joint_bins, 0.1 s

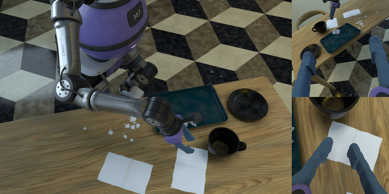R joints 45 45 -30 77 -118 72 -14, 648 -399 92, 50 23 -84, 41 -91 0, 30. L joints 30 33 -7 130 -91 78 -17, 410 118 302, 26 -90 -35, -96 -28 -1, 100. Torso joints 168. Camera 734 -800 892, -32 49 -81, 84 54 0

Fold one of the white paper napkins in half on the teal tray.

131 127 128 119 128 126 124 76 128 128 128 128 128 128 128 255 128
